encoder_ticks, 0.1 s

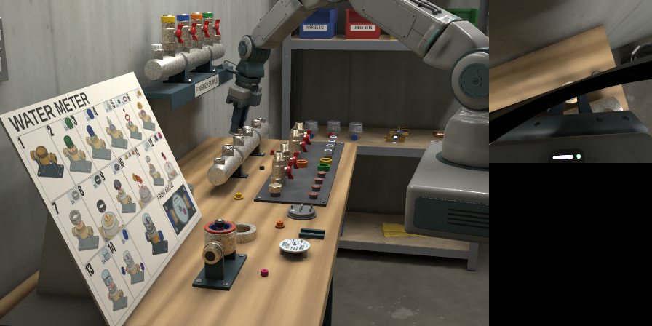R joints 20 55 -8 71 17 42 -29, 698 -270 55, 25 -3 -97, -10 -100 0, 22. Torso joints 509. Camera 54 1193 401, 38 -89 -27, -92 -39 -1
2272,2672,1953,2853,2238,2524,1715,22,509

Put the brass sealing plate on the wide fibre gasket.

2315,2601,2014,2959,2279,2390,1650,17,509
